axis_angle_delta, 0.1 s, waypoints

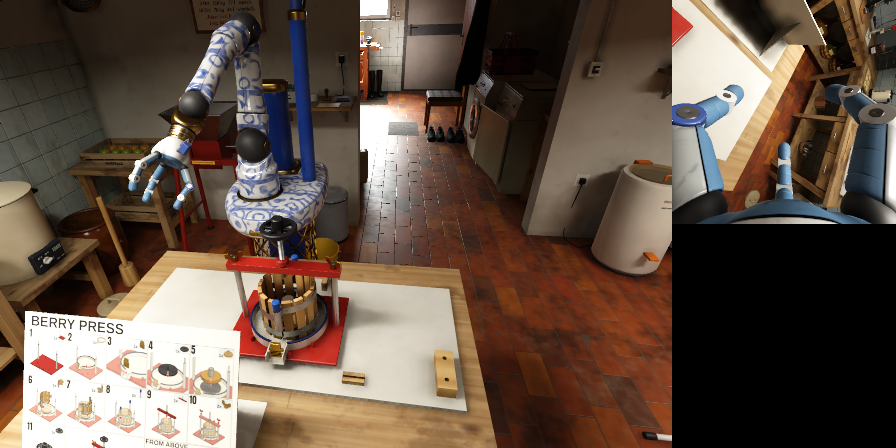R 465 -106 1156, 72 -22 -66, 8 -92 39, 100, tips 0 -58 147, 50 29 146, -50 29 147. Base. Camera 1189 451 1545, -84 -14 -52, -14 99 -3

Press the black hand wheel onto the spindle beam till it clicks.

position: -0.3 -1.9 -0.2; rotation: 0.13 -0.79 -0.60 1.4; gripper: 10.0; thumb: 0.0 0.0 0.0; index: 0.0 0.0 0.0; middle: 0.0 0.0 0.0
base: 0.0 0.0 0.0
